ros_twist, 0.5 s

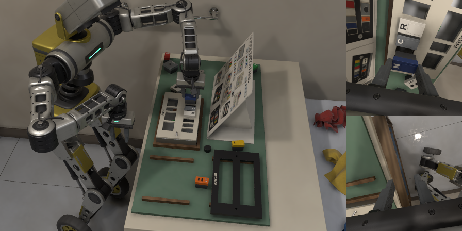R 320 -180 130, 0 0 -100, -94 -34 0, 40. L 441 180 119, -9 23 -97, -94 -34 0, 47. Base. Camera 1015 -1145 1311, -33 66 -67, 89 45 1

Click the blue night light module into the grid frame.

right_twist: {linear: {x: 0.000, y: 0.000, z: 0.000}, angular: {x: 0.00, y: 0.00, z: 0.00}}
right_gripper: {position: 0.040}
left_twist: {linear: {x: 0.001, y: 0.001, z: -0.014}, angular: {x: 0.00, y: 0.00, z: 0.00}}
left_gripper: {position: 0.037}
cmd_vel: {linear: {x: 0.000, y: 0.000}, angular: {z: 0.000}}
